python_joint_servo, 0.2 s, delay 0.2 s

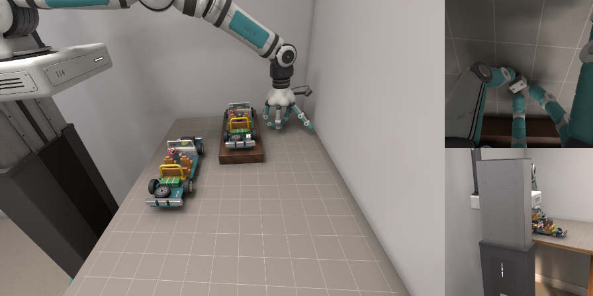R joints -13 83 43 0 54 158, 749 165 19, 0 0 -100, -81 -58 0, 28, tips 0 -22 146, 112 -37 130, 13 18 146, -13 18 146, -113 -36 129. Torso joints 806. Base. Camera 571 -560 406, -6 84 -55, 99 0 -11
arm.servo_j([-0.234, 1.447, 0.749, 0.001, 0.941, 2.754])
arm.gripper.move(0.028)
arm.move_thumb(0.000, -0.022, 0.146)
arm.move_index(0.112, -0.037, 0.130)
arm.move_middle(0.013, 0.018, 0.146)
arm.move_ring(-0.013, 0.018, 0.146)
arm.move_little(-0.113, -0.036, 0.129)
torso.move(0.806)
base.move(0.000, 0.000, 0.000)

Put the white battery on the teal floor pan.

arm.servo_j([-0.234, 1.447, 0.749, 0.001, 0.939, 2.753])
arm.gripper.move(0.020)
arm.move_thumb(0.000, -0.018, 0.146)
arm.move_middle(0.011, 0.015, 0.146)
arm.move_ring(-0.010, 0.015, 0.146)
arm.move_little(-0.113, -0.036, 0.130)
